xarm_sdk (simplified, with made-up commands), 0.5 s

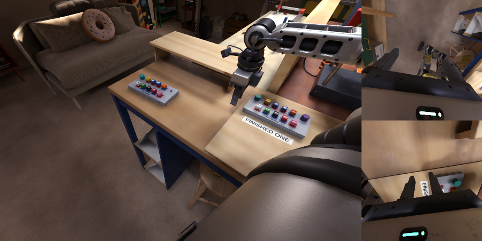R 339 -442 78, 1 0 -100, 33 -94 0, 35. L 290 341 315, 0 0 -100, 30 -96 0, 110. Base. Head -34 49. Camera 105 -44 435, 55 -37 -75, -56 -83 0
right.set_servo_cartesian([338.7, -442.0, 78.1, 179.8, -0.5, 19.4])
right.set_gripper_position(268)
left.set_servo_cartesian([290.4, 340.6, 315.0, -179.9, 0.1, 17.2])
left.set_gripper_position(850)
base.move(0.0, 0.0, 0.0)
head.move(-34.4, 48.6)

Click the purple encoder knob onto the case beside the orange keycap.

right.set_servo_cartesian([224.1, -530.7, 78.0, 179.7, 0.0, 18.5])
left.set_servo_cartesian([290.3, 340.6, 315.0, -179.8, 0.1, 17.2])
